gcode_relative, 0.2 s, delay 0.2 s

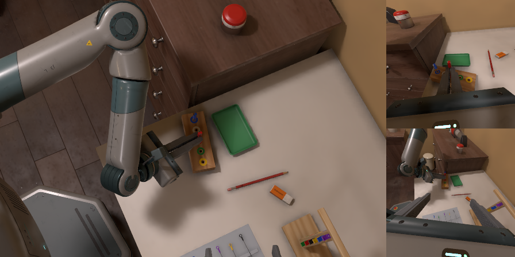R 474 -307 266, 37 66 -65, 87 -49 -1, 128. L 567 -6 65, 86 6 -50, 7 -100 0, 5. Camera 293 -265 1323, 22 22 -95, 84 -53 7

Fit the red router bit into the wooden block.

T1 G91 G1 X-0.1 Y0.0 Z0.0
T2 G91 G1 X0.0 Y-0.1 Z0.0 A0.0 B0.0 C0.0 S0.0
